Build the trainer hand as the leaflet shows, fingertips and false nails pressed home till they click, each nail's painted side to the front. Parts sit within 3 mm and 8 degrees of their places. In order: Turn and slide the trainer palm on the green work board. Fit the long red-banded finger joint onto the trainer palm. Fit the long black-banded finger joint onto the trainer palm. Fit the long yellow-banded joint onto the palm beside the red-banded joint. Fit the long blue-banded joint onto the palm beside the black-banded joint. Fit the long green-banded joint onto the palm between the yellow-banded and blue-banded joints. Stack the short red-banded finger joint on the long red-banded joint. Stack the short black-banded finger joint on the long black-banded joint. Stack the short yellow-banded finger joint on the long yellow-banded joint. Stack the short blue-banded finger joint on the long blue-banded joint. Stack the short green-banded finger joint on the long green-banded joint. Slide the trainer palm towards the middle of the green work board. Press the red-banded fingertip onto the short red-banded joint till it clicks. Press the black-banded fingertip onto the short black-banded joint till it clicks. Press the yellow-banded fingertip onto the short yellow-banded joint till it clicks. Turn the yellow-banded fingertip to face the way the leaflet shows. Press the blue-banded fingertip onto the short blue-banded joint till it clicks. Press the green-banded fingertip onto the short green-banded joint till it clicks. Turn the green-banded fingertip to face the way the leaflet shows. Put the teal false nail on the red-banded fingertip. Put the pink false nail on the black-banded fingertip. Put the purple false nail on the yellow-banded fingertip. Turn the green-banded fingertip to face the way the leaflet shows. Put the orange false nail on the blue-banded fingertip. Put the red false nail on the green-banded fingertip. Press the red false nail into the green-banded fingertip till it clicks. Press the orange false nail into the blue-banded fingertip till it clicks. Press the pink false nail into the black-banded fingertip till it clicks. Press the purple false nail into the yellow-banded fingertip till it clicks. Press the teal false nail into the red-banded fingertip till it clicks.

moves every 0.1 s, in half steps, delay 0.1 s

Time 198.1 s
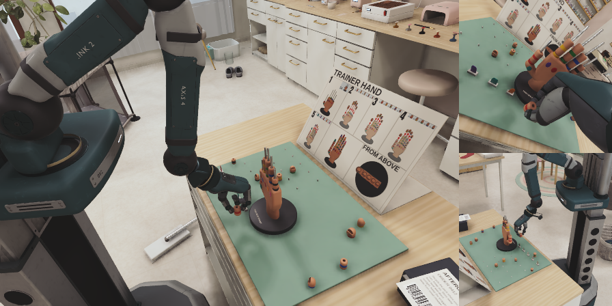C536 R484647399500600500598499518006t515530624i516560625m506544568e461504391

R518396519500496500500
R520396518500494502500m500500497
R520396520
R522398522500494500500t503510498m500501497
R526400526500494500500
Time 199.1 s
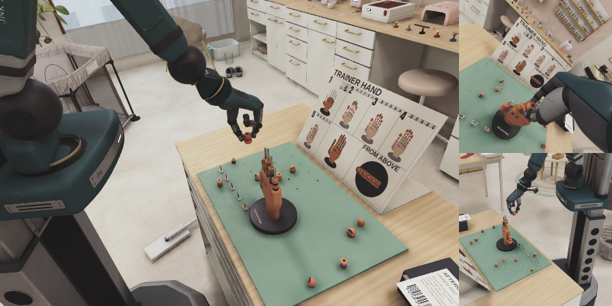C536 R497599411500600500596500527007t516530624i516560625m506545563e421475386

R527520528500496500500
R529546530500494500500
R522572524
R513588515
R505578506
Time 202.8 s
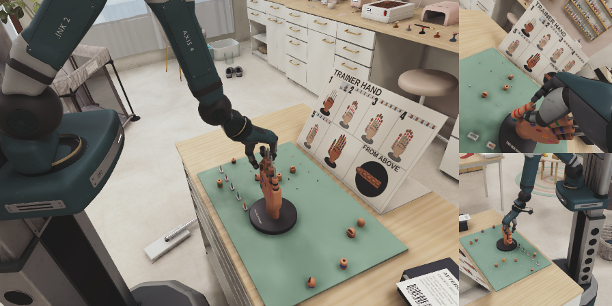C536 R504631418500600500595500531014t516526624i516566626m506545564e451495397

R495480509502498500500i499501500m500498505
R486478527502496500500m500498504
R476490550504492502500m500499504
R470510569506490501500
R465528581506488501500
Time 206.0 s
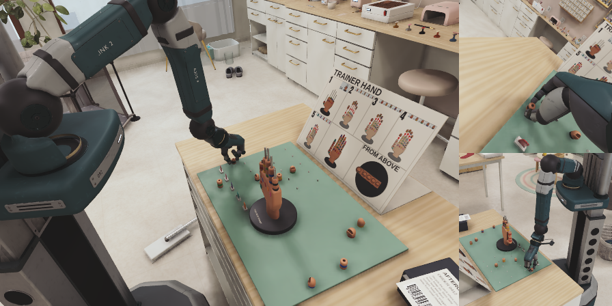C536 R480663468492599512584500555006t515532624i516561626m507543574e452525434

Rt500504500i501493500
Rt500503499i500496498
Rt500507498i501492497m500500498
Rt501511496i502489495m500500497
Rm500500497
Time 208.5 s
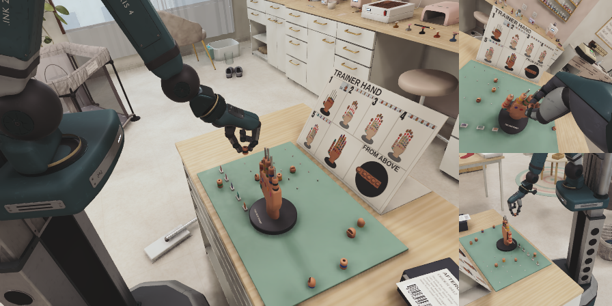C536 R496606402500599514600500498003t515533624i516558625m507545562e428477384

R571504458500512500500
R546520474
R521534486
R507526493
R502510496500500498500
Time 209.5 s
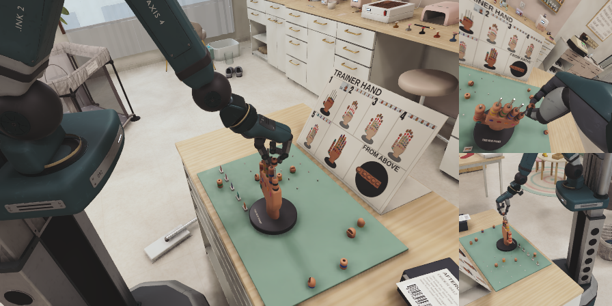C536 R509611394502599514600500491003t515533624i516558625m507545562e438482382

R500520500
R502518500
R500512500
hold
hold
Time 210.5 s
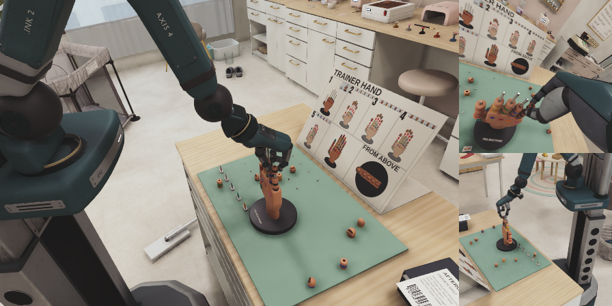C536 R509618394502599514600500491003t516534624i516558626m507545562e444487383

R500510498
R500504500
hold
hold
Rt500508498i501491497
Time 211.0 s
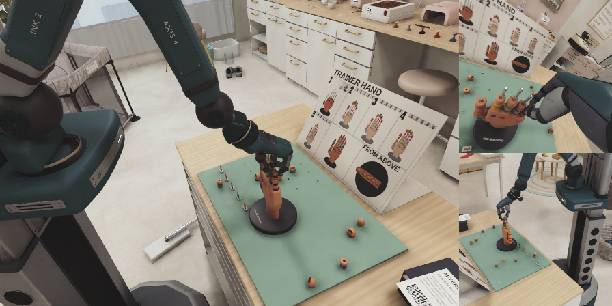C536 R509620394502599514600500491003t516534624i516558626m507545562e446488383

Rt500503499i500497499
Rt500499500i500501500
Rt500497500i499503500
Rt500495500i499505500
Rt500491500i499511499m500499505
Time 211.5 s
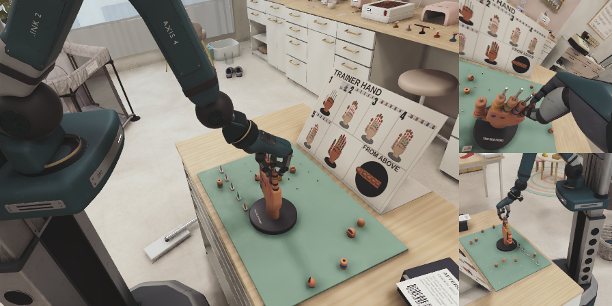C536 R509620394502599514600500491006t516531624i515560626m507545562e446488383

Rt500494500i500508499m500499504
Rt500498500m499499508
Ri500501500m499500504
Ri500499500m500500503
R500496500m500500502
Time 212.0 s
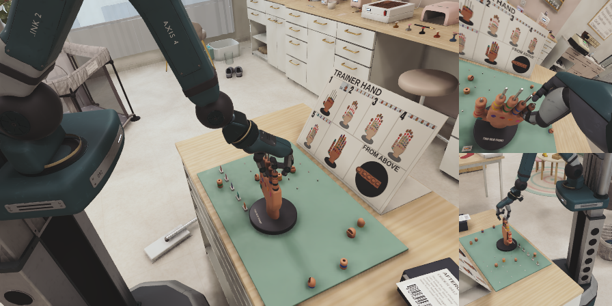C536 R509620394502599514600500491016t516526624i515569625m506544569e446488383

R500476500t499500500m500500502
R500454502m500500502
R501428510498496500500m500500502
R504416522496490500500m500500502
R508428539494482501500m500500502
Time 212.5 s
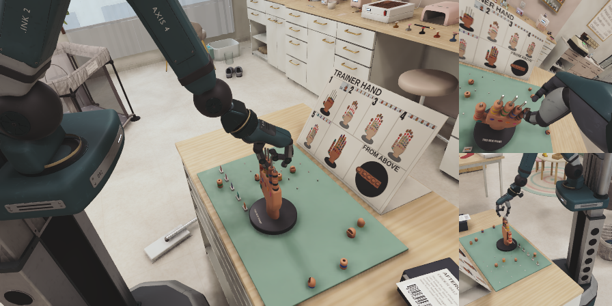C536 R509609396502599513600499493015t515526624i515568625m506543572e434480383

R509452551492476499500m500500502
R508476547492478499500
R507490537494482501500
R505500536494484501500
R506510542494484499500
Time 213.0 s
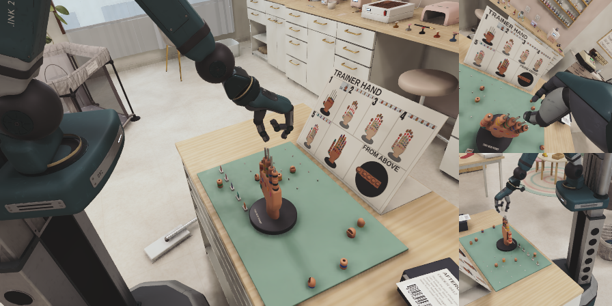C536 R511600405500600506599499510015t515526624i515568625m506543574e430479386

R509530553494478497500
R512548567490472497500
R510570571490470497500
R510582567490472497500
R507590562492474497500
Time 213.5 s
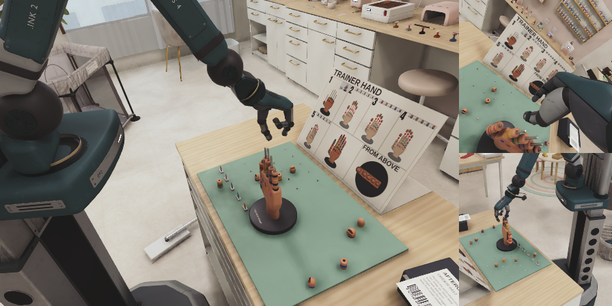C536 R514612420502600499595499532015t515526624i515568625m506543574e443487395

R507594558492476497500
R507596556494478497500
R507598552494480497500
R506598548493482495500
R506594546495482494500
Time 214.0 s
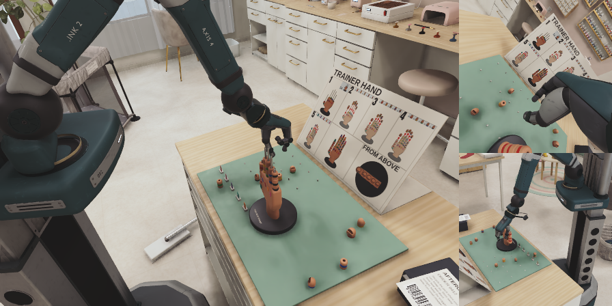C536 R516637434505600491586500551015t515526624i515568625m506543574e458506407

R503580538496486496500
R501560530496488498500
R501532516
R501512506500498498500
hold
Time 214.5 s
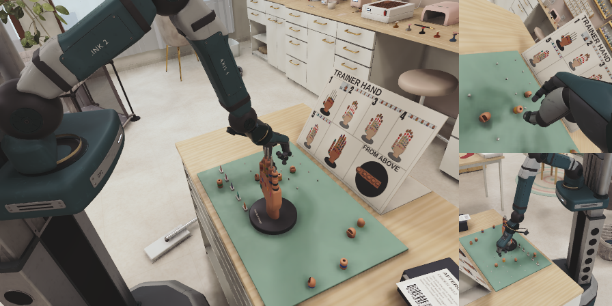C536 R517652441508599488580501559015t515526624i515568625m506543574e463518412

hold
hold
R498520500
R498542500
R498552500
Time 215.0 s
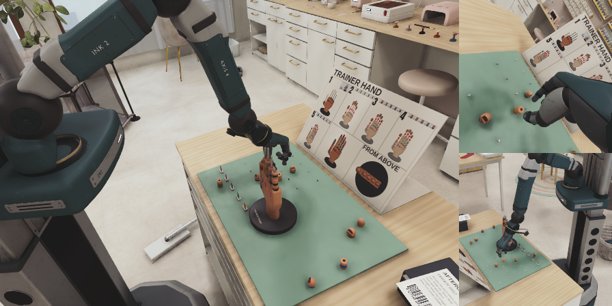C536 R517655441508599489580500560015t515526624i515568625m506543574e464521413

R500544500
R498526500
hold
hold
hold
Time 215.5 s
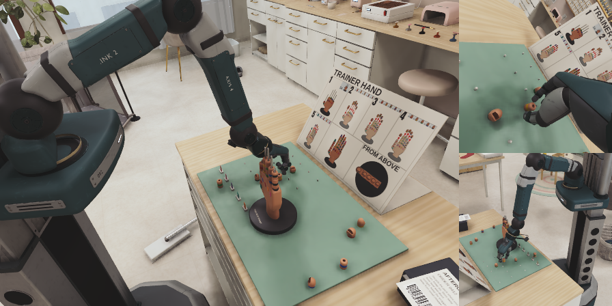C536 R517663441508599489580500560015t515526624i515568625m506543574e466527414

Rt500505500i500496500
hold
Rt500505500i500496500
Rt500504500i500495500
Rt500504500
Rt500504500i500495500
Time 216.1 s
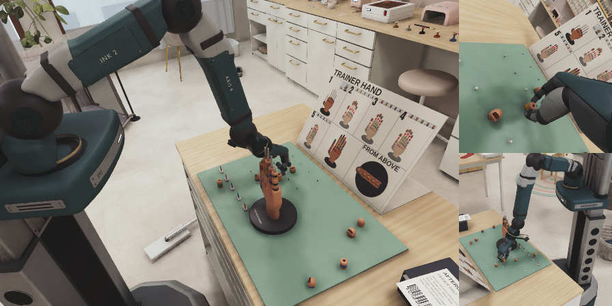C536 R517663441508599489580500560006t515532624i515563625m506543574e466527414

Rt500501499i500498499
Rt500505498i501495498m500500499
Rt501509497i502491497m500500497
Rt501510497i502491497
R500490498m500500497
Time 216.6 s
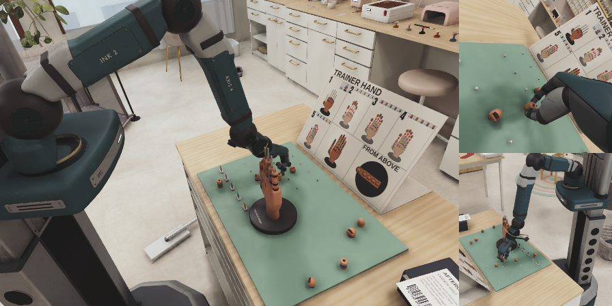C536 R517663441508599489580500560004t515533624i516561625m506543572e466527414

R500472496m500500497
R495446486500502500500m500500497
R490424475500504500500m500500497
R487410465500506500500
R486404459500506500500m500500497
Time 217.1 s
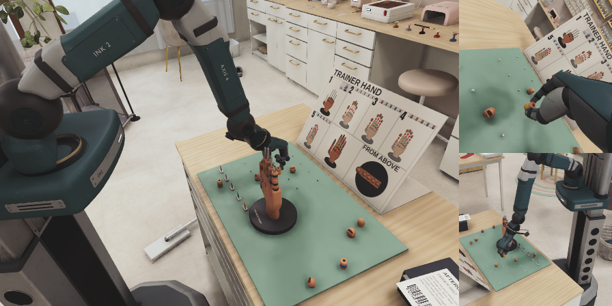C536 R515650437509599489581500558003t515533624i516560625m507543568e461513410

R486402459500506500500
R484402459500506502500
R484402457500508502500m500500497
R484402455500508502500
R484402453498508502500
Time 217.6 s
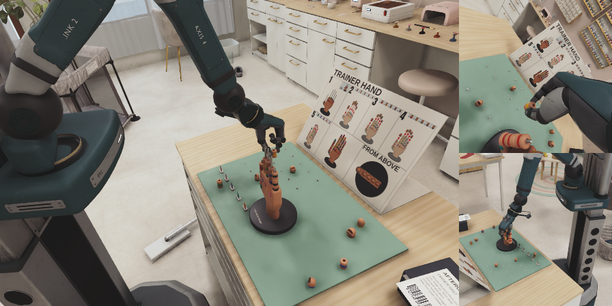C536 R511625427508599489585499553003t515534624i516561625m507544565e447492399

R484404451498508500500m500501499
R483418449500510500500
R483438449500510502500
R486466453498508502500
R488492461498508500500
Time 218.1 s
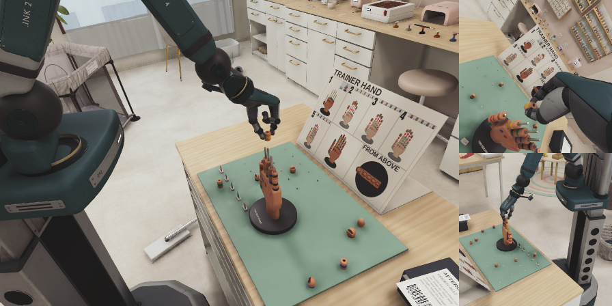C536 R506605415507599488589499546004t516534624i516561625m507544563e431479390

R492506473
hold
R499502494
hold
hold
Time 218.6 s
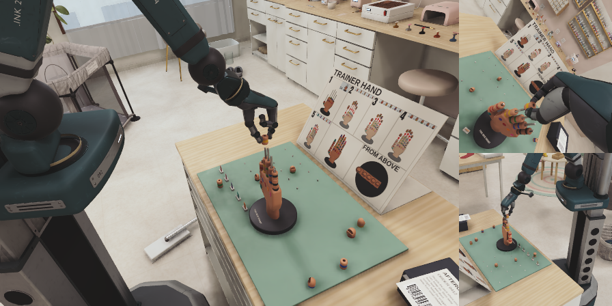C536 R505605410506599487590500543004t516534624i516561625m507544563e430479388

hold
R500508500
R500514500
R500520500
R500518500
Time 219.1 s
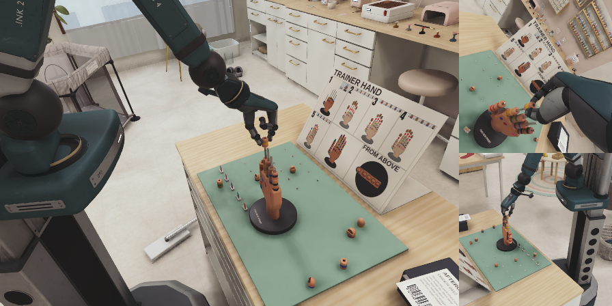C536 R505608410506599487590500543004t516534624i516561625m507544563e433480389

R500512500
hold
hold
hold
R500516500
R498532498
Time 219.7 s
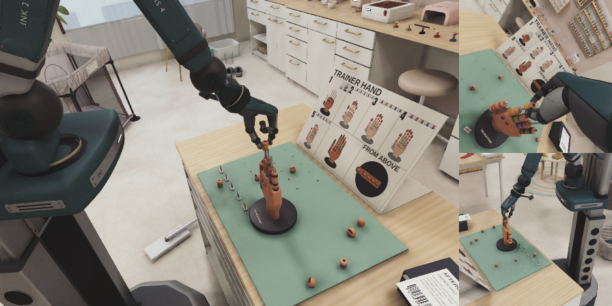C536 R505609410507599487590500543004t516534624i516561625m507544563e435481390

R500532498
R500524500
hold
R500504500
hold
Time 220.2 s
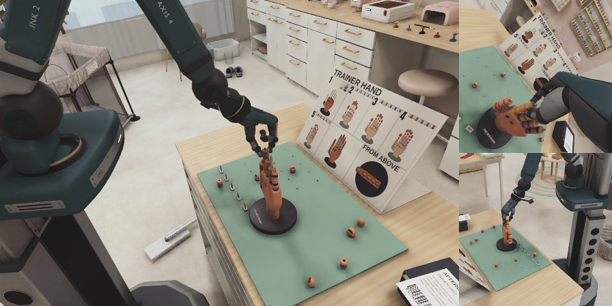C536 R505615410506599487590500543004t516534624i516561625m507544563e439484391

hold
Rt501504499i500496499
Rt500499500i500499500
Rt500498500i500502500
Rt499496500i500504500
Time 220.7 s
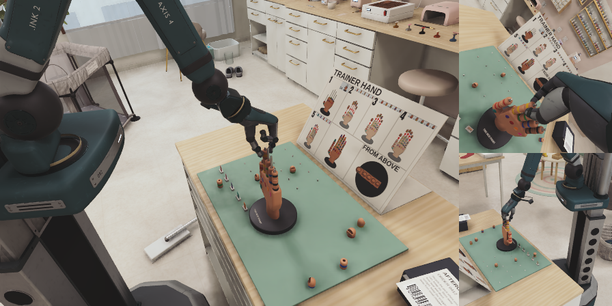C536 R505615410506599487590500543005t516532624i516561625m507544563e439484391

Rt500497500
Rt500497500m500500501
Rt500497500i500502500m500499505
Rm500498507
R500486500i500502500m500499507
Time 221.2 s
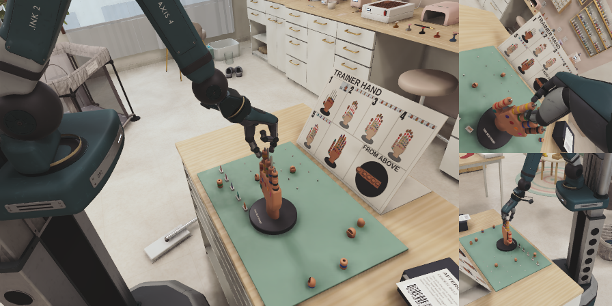C536 R505615410506599487590500543011t515528624i516566625m507544566e439484391

R502462498500502500500i499501500m500500506
R507446487502506502500m499501504
R518442472502510502500
R525456466502512502500m500501502
R525476468502512500500
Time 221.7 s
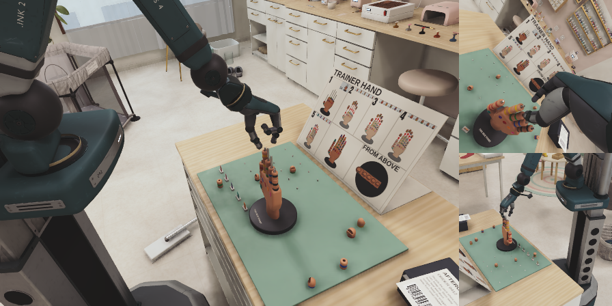C536 R507605407505599488592500539013t515527624i515567625m506543573e431479387

R525500464502514500500m500500501
R532516455502516500500
R541536442504520502500
R550554431504524502500
R554568425504526502500
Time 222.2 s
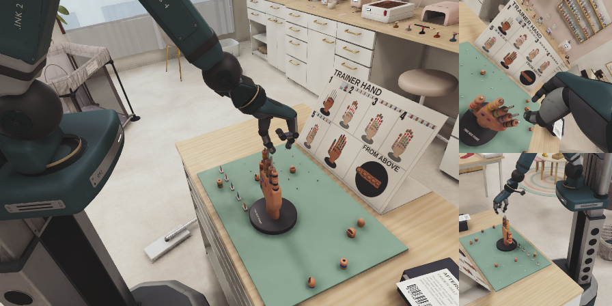C536 R515608396503600491597500524013t515527624i515567625m506544574e440484383

R553574423504524500500
R552578425504524500500
R550580427504522500500
R550582427504522498500
R550584427504522498500
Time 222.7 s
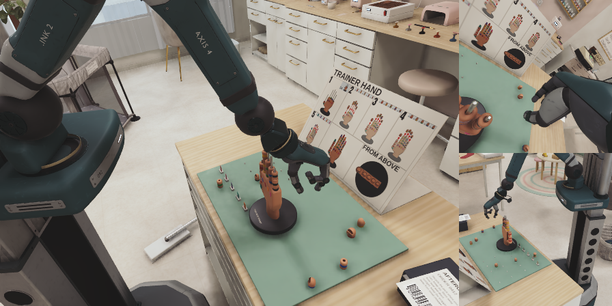C536 R529628378500600495600500504013t515527624i515567625m506544574e459500376

R548582429504520498500
R548582429504520500500
R542574436504518500500
R535562447504514498500
R523542464502510498500
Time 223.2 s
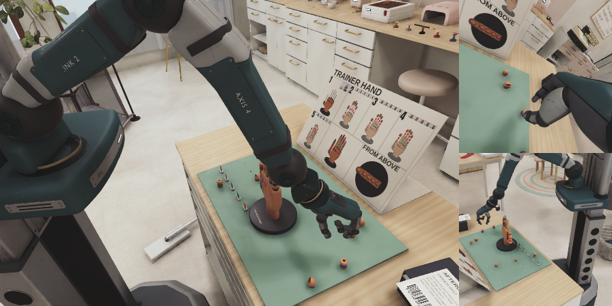C536 R541648361499600500599501486013t515527624i515567625m506544574e471520367

R511520483
hold
R500498498
hold
hold
hold
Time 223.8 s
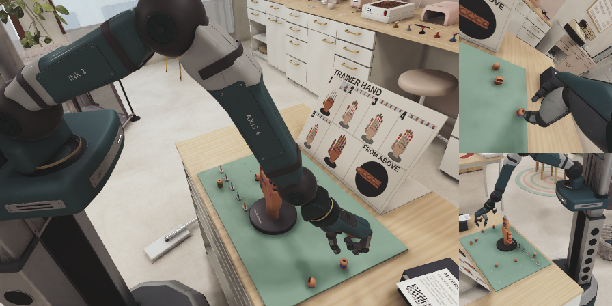C536 R543652358500600500599500483013t515527624i515567625m506544574e472523366

R498522500
R496544498
R498552498
R500544500
R500526500
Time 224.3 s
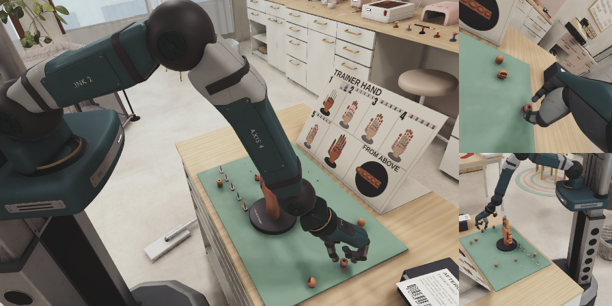C536 R543661358500600500599500483013t515527624i515567625m506544574e474530365

R500510500
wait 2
Rt500503500i500496500
hold
Rt500503500
Rt500503500i500496500
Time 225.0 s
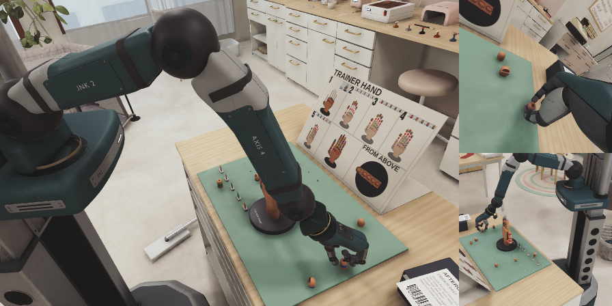C536 R543662358500600500599500483009t515529624i515564625m506543574e475531365

Ri500496500
Rt499503500i500496500
Rt500501500i500499500
Rt500502499i500497499
Rt501506498i501493498m500500497
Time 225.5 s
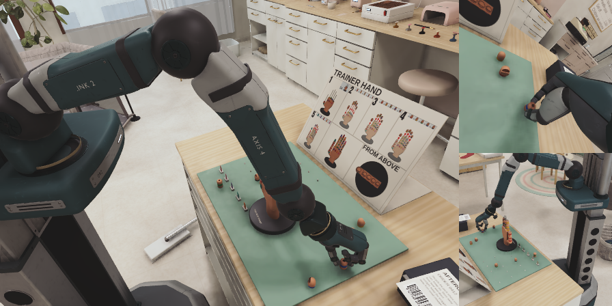C536 R543662358500600500599500483006t515531624i515561626m506543574e475531365

Rt501509498i501490497
R500496500t501509498m500500497
R500480500t501510498m500500497
R498458502i501492497m500500497
R495430507m500500497
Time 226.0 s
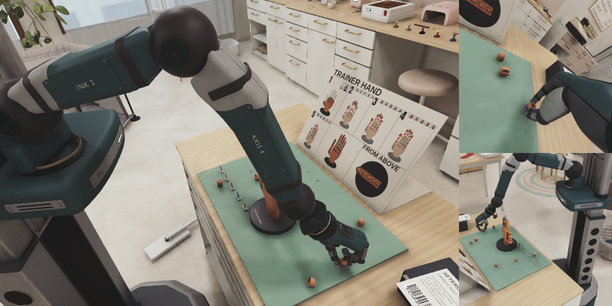C536 R543660358500600500599500483004t515532624i516559625m506544570e474528365

R487412515500498500500t501508498i501493498m500500497
R473408533500494500500t502507498i501494498m500500497
R458416548500490500500t502508498i501493498m500500497
R451424559500490500500t502509497i501492497m500500497
R448430565500488502500i501491497m500500497
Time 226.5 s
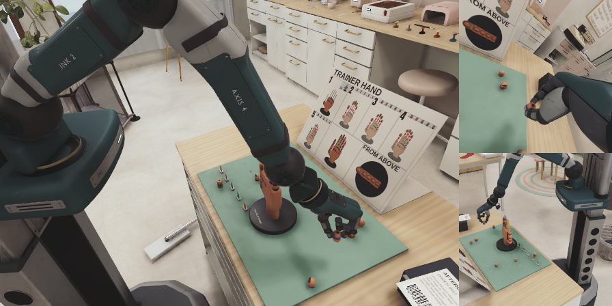C536 R536638365501600500599499488004t515532624i516559625m506544566e464507371

R446432567500486502500t501510497m500501498
R444432569500486502500m500501498
R444430569500486502500
R444430569500486502500
R446432571500486502500
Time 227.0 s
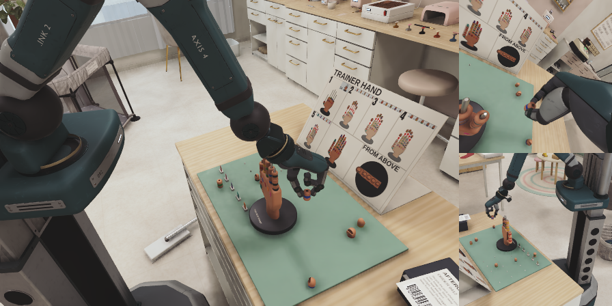C536 R522620381501600499600499500004t515533624i516559625m506545563e448489379

R446434569500484502500
R450438565500486502500
R457448556502488500500
R470468543500490500500
R482486528500492502500
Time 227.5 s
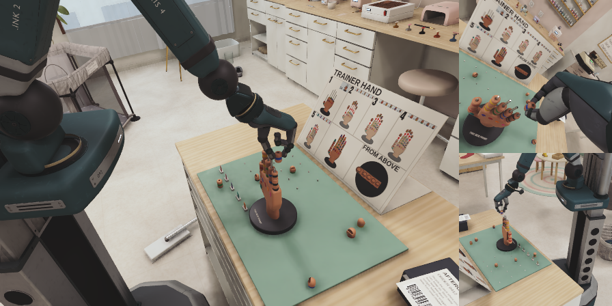C536 R509605396501600500599499512004t515533624i516559625m506545562e432479383

R491496515
hold
R498500504
hold
hold
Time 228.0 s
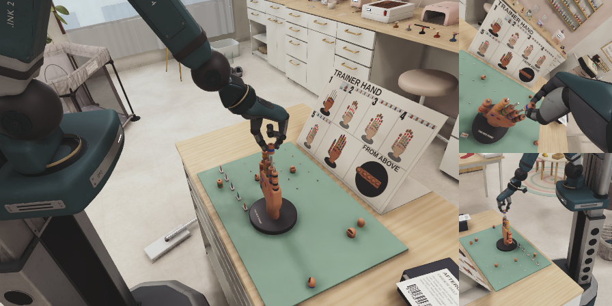C536 R508604399500600500599500515004t515533624i516559625m506545562e431479384

hold
R500508500t503510498
R500516502
R500520502
R500518500
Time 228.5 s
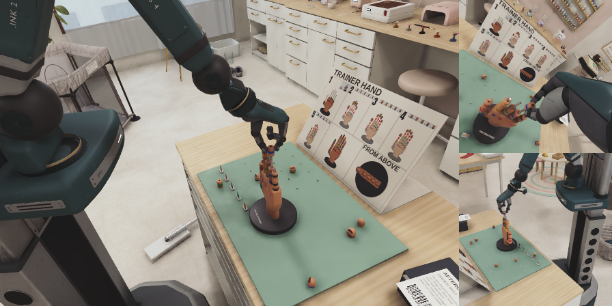C536 R508607400500600500599500515004t516533624i516559625m506545562e433480384

hold
R500504500
hold
hold
R500518500
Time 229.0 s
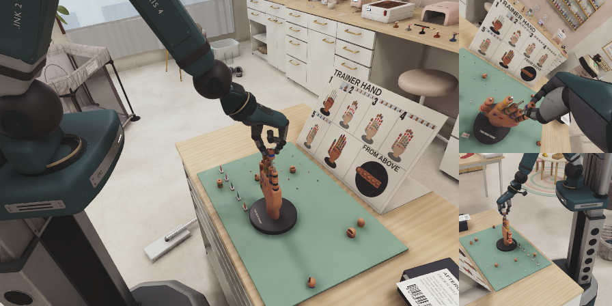C536 R508608399500600500599500515004t516533624i516559625m506545562e434480385

R500534498
R500536500
R500526500
R500512500
R500506500
